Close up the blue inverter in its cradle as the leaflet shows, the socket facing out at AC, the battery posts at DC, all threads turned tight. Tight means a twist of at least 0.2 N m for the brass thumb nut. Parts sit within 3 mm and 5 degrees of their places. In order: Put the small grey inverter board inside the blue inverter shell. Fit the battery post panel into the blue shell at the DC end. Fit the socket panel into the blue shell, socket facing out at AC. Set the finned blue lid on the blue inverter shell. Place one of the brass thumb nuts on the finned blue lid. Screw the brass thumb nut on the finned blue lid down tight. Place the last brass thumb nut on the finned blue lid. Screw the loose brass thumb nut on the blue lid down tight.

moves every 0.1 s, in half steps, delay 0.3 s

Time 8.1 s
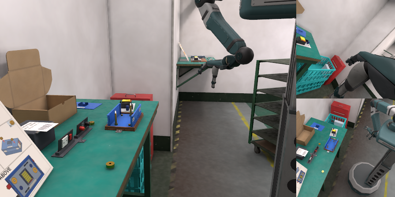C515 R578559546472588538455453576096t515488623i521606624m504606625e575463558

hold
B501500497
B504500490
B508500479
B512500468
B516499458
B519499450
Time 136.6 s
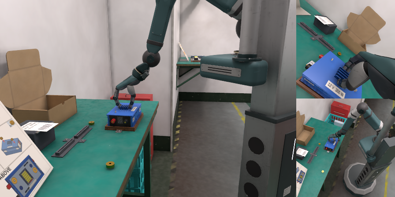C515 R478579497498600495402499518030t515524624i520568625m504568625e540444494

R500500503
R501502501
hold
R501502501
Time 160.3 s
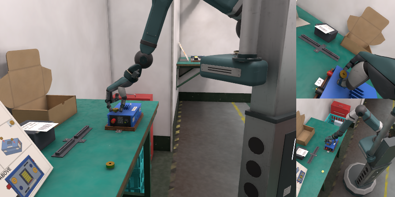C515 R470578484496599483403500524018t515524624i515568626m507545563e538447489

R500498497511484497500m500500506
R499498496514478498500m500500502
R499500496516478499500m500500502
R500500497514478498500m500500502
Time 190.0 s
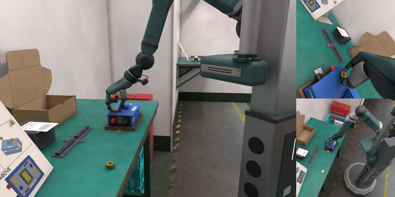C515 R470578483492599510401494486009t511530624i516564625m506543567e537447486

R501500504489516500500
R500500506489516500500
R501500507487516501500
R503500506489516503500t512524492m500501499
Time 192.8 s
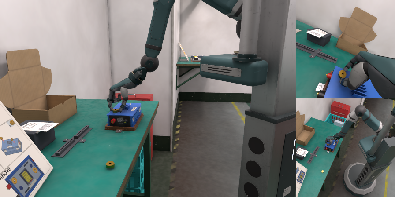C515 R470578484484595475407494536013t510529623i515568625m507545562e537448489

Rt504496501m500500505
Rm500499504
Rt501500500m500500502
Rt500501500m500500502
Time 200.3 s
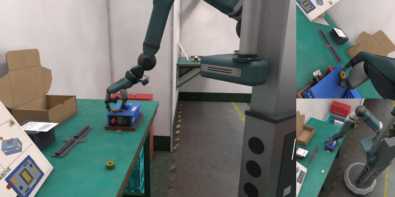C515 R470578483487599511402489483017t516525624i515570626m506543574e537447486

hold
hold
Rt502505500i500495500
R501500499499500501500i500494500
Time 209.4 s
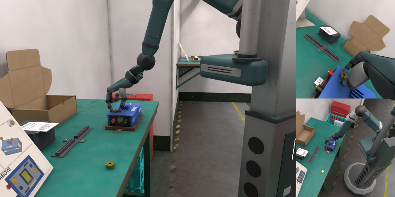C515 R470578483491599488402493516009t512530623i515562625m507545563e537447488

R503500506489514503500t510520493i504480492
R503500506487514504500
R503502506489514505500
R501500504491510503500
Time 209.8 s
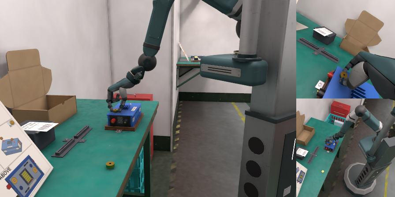C515 R470578483488597481404494527009t511530623i515562625m507545563e537447488

hold
R500500503t511519494
hold
Rt512520494
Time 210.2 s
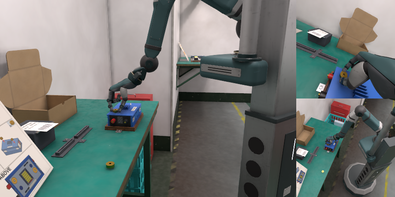C515 R470578483484595475407494536008t511531623i518563625m507545563e537448489

hold
Rt507511497i500488496
Rt501501500i500499500
Rt500498500i500502500
Rt500496500i500504500
Rt501496500i501504500
hold
Rt500497500
Rt500497500
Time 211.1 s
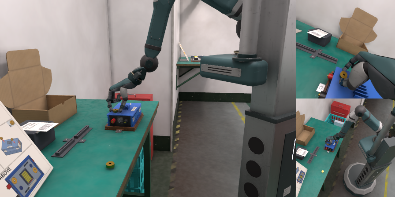C515 R470578483484595475407494536013t511528623i518566625m507545563e537448489

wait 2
R500500497517480500500t500498500
R499500496535460499500
R499500493541454500500
R499500493541452500500
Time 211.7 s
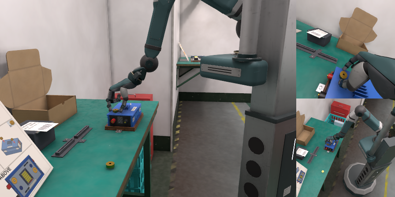C515 R470578483484595475407494536017t511525623i519568626m507545563e537448489

R499500493542452501500
R500500492541452502500
R502502493540454501500t498500501
R500502494537456501500
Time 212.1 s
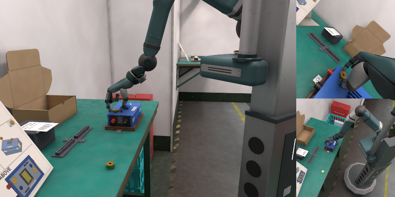C515 R470578483489599499401489501018t512524623i519568626m507545563e537447487

R502500496523472501500t500501501i499500500m500500502
R500498497508490500500t502501500i498501500m500499504
Rt503500500m500499507
R500500500t503499500i498502500m500499507
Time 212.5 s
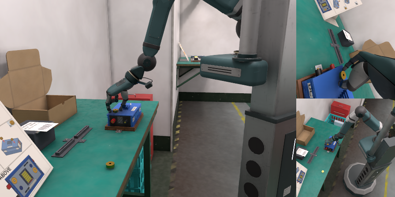C515 R470578483484596524407493464018t511523624i519568626m507545563e537447485

Rt503504501i498495500m500500508
hold
Ri499494499
Rt501501500i500493500
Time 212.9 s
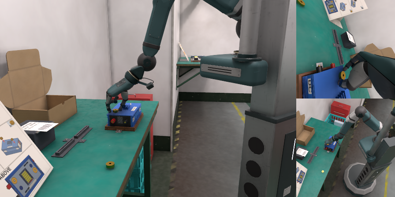C515 R469578483482595527409494460018t513524624i517569626m507543569e537447485

Rt501505499i500495499
Rt502515496i502487496m500500497
Rt503523493i504481492
Rt502516496i502488496m500500497
R500500500497502500500t502512497i501491497m500500497
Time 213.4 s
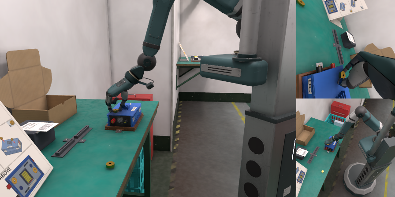C515 R469578483482595527409494460013t514526625i515563626m507544575e537447485

R501500501490512496500m500500497
R498500504483522494500m500500497
R498498504479526495500m500500497
R498498504479526495500t504512497i502488497m500500497
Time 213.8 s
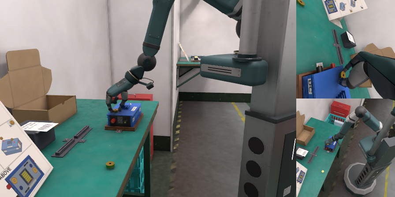C515 R470578482483595526408494461011t513528624i516562625m507544571e537447485

R498500504480524497500t504511497i501489497m500500497
R500500506482524498500m500500497
R500500506483522497500m500500497
R500500503484520498500m500501498
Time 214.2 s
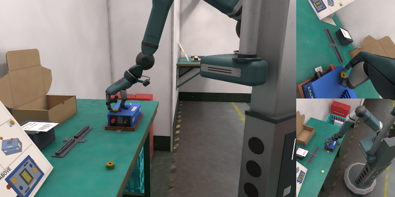C515 R470578483491598515403494478011t513528624i516563625m507544567e537447486

R500500503486518500500t504511497i502489496m500501498
R501500504489516500500t503514497i502487496
R501500504490514501500t504516496i503484495
R501500504489514503500t505518495i503482494
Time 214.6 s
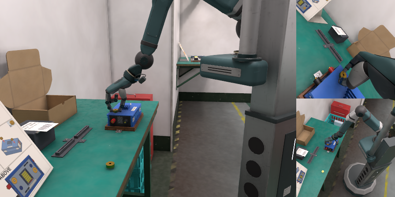C515 R469578483494600503400494495010t513529624i515563625m507544564e537447487

R501500504487516501500t505520494i503480493
R501500504487516501500t506522492i503478491
R501500504490514501500
R501500504489514503500
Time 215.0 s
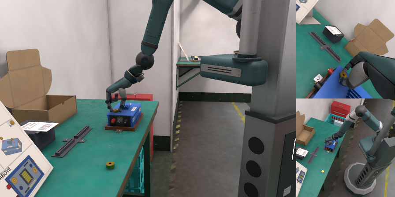C515 R469578483493600495400493507009t513529624i516562625m507545562e537447487

R501500504489514503500t508522493
R501500504489514503500
R501500504489516503500
R503500506487516504500
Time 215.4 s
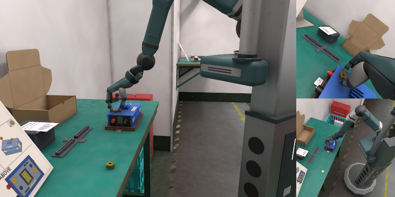C515 R470578483491599487402494519009t511530623i517562625m507545562e537447488

R503500506487514504500t510522493
R501500504489514503500
Rt512522493
R503500503
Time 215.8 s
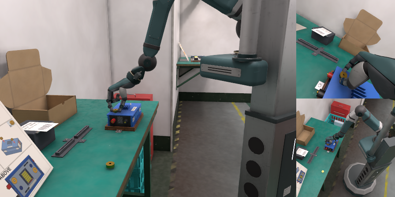C515 R470578483487597479405494530009t510530623i517562625m507545562e537448489

hold
hold
Rt510516495i501484494
Rt504506499i500494498
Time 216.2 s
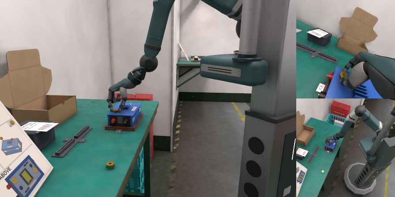C515 R470578483485596475407495536008t510530623i517562625m507545562e537448489

Rt500499500i500501500
R501500504499502501500t500496500i501503500
Rt500494500i500504500
R500502503t503493501i499506500m500499505
Rt505493501m500498507
Rt506494501i499502500m499498508
Rt505495501i499500500m499500506
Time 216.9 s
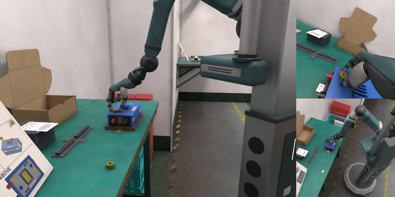C515 R470578483484595475407494536013t510528623i517566626m507545562e537448489

Rt504496501m500501505
Rm500500502
Rt502498501m500500502
Rt500499501
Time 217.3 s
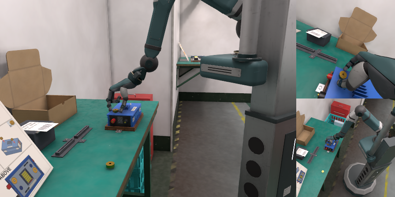C515 R470578484484595475407494536020t515522624i516570626m506543571e537448489

R500500500503496500500t499500500
R500500497517480500500t499501500
R497500494533462499500
R499500493541454500500t497501500
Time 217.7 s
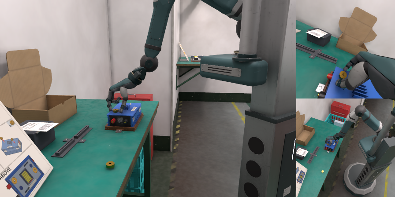C515 R470578484484596475407494536021t518521625i515570626m506543574e537448489

R500502494542452501500
R500502494542452501500t495501500
R500504494542452501500t495500500
R502504493542452501500
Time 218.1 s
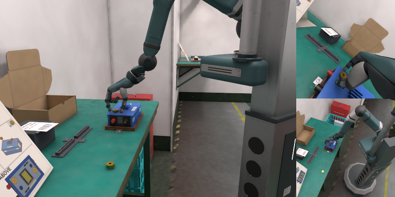C515 R470578483489599495401489507020t518522625i515570626m506543574e537447488

R502506493540454501500t496499500
R500504497524472502500
R500502497508490500500t499498500
hold
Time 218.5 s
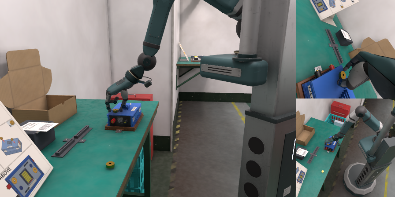C515 R470578483485597521405492469018t514524625i515570626m506543574e537447486

R500500500
Rt502505500i500494500
R501498499
R502498496500500503500t503506500i500494500
Rt502505500i500494500
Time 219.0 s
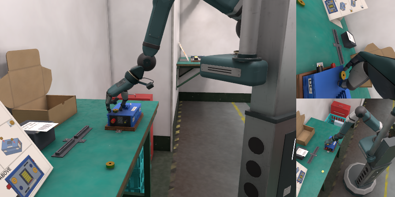C515 R470578483483595527408495460019t512523624i515570626m506543574e537447485

R500500500t501500500i500494500
Rt502507498i501493498
Rt502519494i503482493m500500497
Rt503525491i504478490
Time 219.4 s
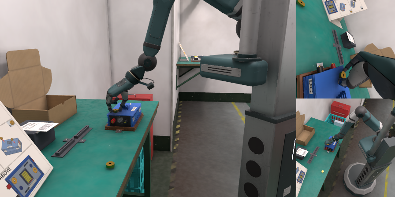C515 R470578482482595526409494460012t514527625i515564626m506543574e537447485

R501500501499502499500t502517495i502485494m500500497
R500500503492510497500t501515496i501487495m500500497
R497498503483520494500t501514496m500500497
R498498504478526494500t501515496i502484495m500500497
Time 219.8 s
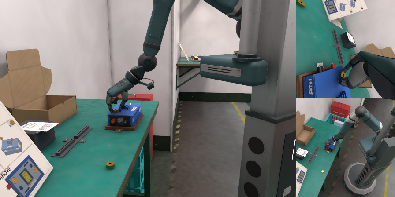C515 R470578482482595526408494460009t515529624i517562625m506543572e537447485

R497498506479526495500t502519494i503481493m500500497
R498498507480526497500t503515496i503484495m500500497
R500498506480524497500t504518494i503482493m500500497
R501498507482522498500t504521493i503479492m500500497
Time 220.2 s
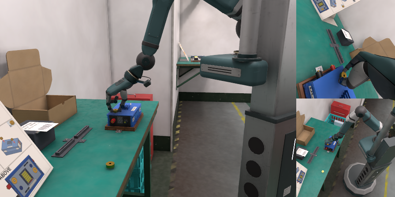C515 R470578482489598516403494475009t513529624i515562625m506544568e537447485

R501500507486520500500t505524491i503476490
R501500507486518500500t506527490i504474488m500501498
R500498508487516501500t507530488i503472486
R501498507489516500500m500501499
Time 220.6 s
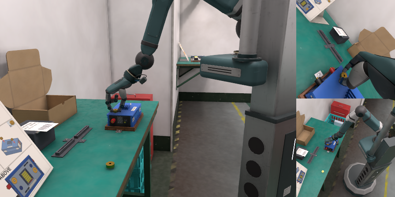C515 R470578482493600504400493493008t512530624i516561625m506544564e538447486

R501500507489516500500t508529488
R501500510489516503500t510529488
R501500510489516503500
R501500510489516503500
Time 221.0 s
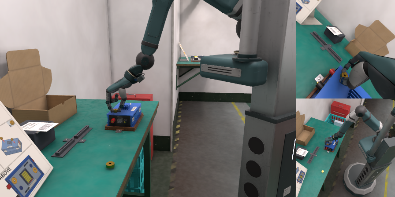C515 R470578482493600496400494505006t511532623i519559625m506545563e537447487

R503500511489516503500
R503500511489516503500
R503500511489516503500t512528488
R502500514489516503500
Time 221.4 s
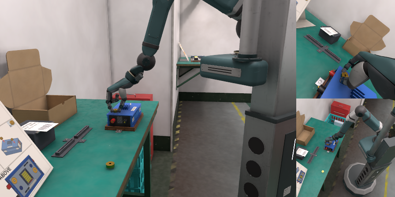C515 R470578482491599488402493517005t511532623i519559625m506545563e537447487

R501500501501498499500t500522490i502478489
R507502499t496511495i502481490
Ri503480490
Rt496512495i504479489
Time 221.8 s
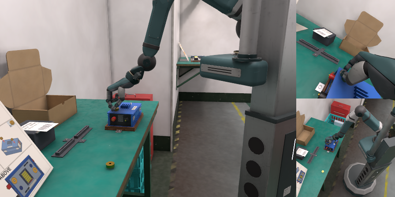C515 R468578482488597481404493526000t523549617i519551621m506545563e537447488

R508502506500500500500i504478489
Rt496513494i505477488
hold
Rt491488506i499507502m500499505
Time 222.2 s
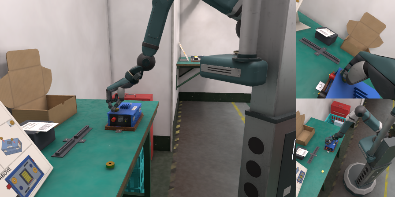C515 R469578481489598483403493523000t523549618i517552623m506545563e537447487

Rt491491506m500499512
hold
Rt491493504
Rt491494502i500496499m500500501
Rt493506497i503484494m500500498
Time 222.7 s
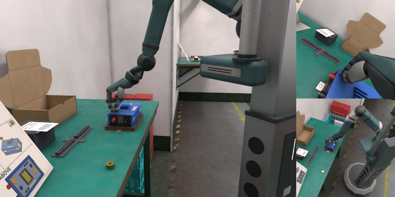C515 R469578481489598483403493523000t524549620i516556625m507544568e537447487

Rt495516491i505473488m500500497
Rt495519489i505471485m500500497
Rm500500497
R507500504i505473486m500500497
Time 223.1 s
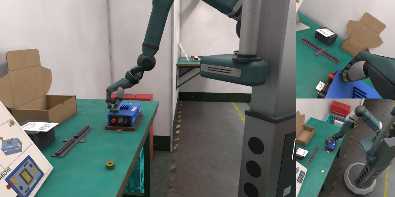C515 R469578481489598483403493523000t524549621i516558625m507544574e537447487

Rm500500497
R501500501500500500500m500500497
Rm500500497
Rm500500497
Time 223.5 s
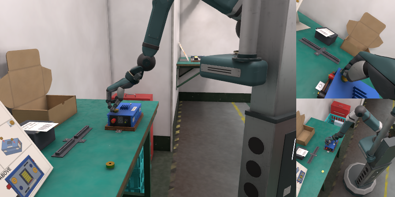C515 R469578481489598483403493523000t524553619i516556624m507544569e537447488

Rm500500497
R501500501m500500497
Rm500501498
Rt496516490m500501498
Rt496515490i504475487
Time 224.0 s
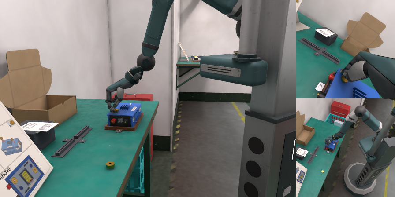C515 R468578481489598483403493523000t524552619i516555624m507544565e537448487

R500500500i504476487
Rt497514490
Ri503478488
Rt496514489
Rt499513490i502480489
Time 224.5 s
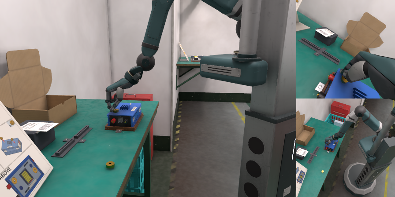C515 R468578481489598483403493523000t525552619i517554624m507545562e537448487

Rt497504495i500488495m500500502
Rt494485502i497506502m500499506
Rt493472504i496521505m499499509
Rt493473503i496523505m499499505
